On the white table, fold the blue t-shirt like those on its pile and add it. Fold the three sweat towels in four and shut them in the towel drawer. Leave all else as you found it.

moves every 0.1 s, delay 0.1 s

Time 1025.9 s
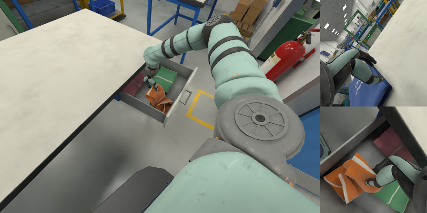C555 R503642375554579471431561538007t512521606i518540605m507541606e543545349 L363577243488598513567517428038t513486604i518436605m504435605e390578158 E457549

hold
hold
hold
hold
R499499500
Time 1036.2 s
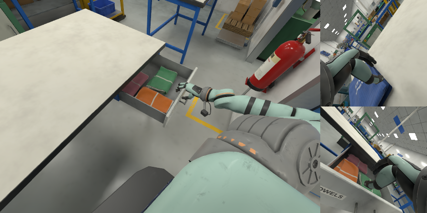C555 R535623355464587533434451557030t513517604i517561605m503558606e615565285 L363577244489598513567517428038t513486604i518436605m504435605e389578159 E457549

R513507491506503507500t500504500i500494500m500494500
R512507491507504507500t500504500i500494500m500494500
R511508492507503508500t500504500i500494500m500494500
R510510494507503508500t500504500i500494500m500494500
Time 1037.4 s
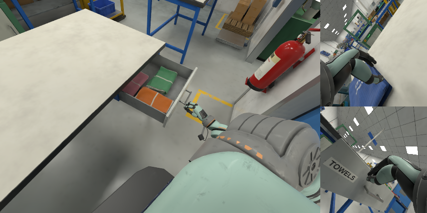C555 R545643349446557562462418543000t513532605i517542605m503541605e603594259 L363577244489598513567517428038t513486604i518436605m504435605e389578159 E457549

R493521503503501503500t500503499i500498500m500499500
R492519504503501503500t501509496i500493498m500497499
R493515504502501502500t501514494i499489496m501496498
R494511503501501501500t500506498i499495498m500499499 L501498499
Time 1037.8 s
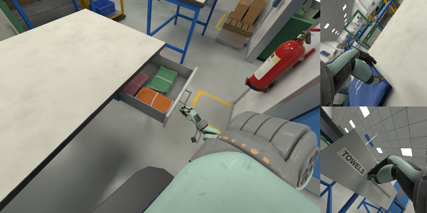C555 R542653351445551566467414539000t513535604i518542605m503540605e595603262 L363577244489598513567517428038t513486604i518436605m504435605e389578159 E457549

R496506501501501500500t500503499i499497499
R499501500i500497499
Rt501503499
R501499500
hold
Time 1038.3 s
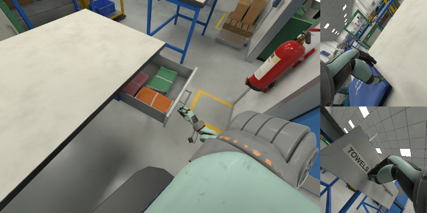C555 R541655352445550567468413538000t512535604i518542605m503540604e592606264 L363577244489598513567517428038t513486604i518436605m504435605e389578159 E457549

Ri500497499
R500499500
R498499501
R495499503i499498499
R491498505t500503499
R488498506
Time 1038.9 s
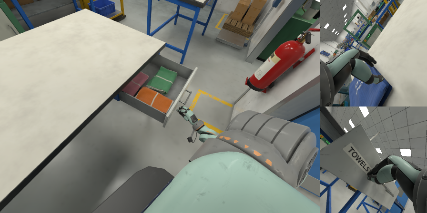C555 R539655353445550567468413538000t512535604i518542605m503540604e591607264 L363577244489598513567517428038t513486604i518436605m504435605e389578159 E457549

R487499507
R485499508
R483499509t501504498i501502500
R483499509
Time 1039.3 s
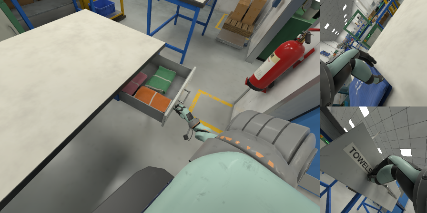C555 R534655356445550567468413538000t511532604i517538604m503540604e588609267 L363577244488598513567518428038t513486604i518436605m504435605e389578159 E457549

R483499509
R483499508
R483499508t501504499i501503501
R483499509
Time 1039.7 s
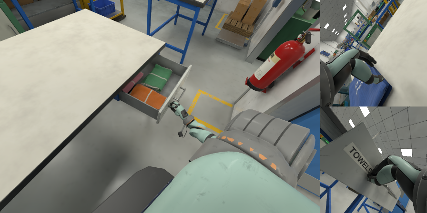C555 R527655359445550567468413538000t511532604i518537604m503540604e585612269 L363577244488598513567517428038t513486604i518436605m504435605e389578159 E457549

R483499509
R483499508i501504501
R483499508
R483498508
